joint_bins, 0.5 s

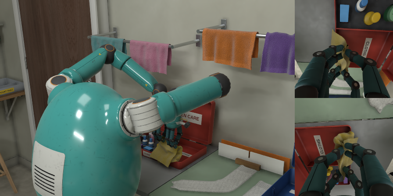R joints 103 41 -97 101 96 -66 -101, 429 -42 109, 0 3 -100, -100 0 0, 0, tips 0 -6 146, 12 9 146, -12 9 147. L joints 115 38 -112 99 -72 53 74, 433 38 113, 0 -4 -100, 100 -1 0, 0, tips 0 11 145, 12 -8 146, -12 -5 147. Torso joints 477. Base. Camera -816 -1030 846, 70 65 -31, 67 -74 -4

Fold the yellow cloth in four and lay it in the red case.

118 118 129 99 128 128 107 0 128 128 128 128 128 128 128 128 128 115 119 129 100 131 131 109 0 128 128 128 128 128 128 128 128 128 128 128 128 128
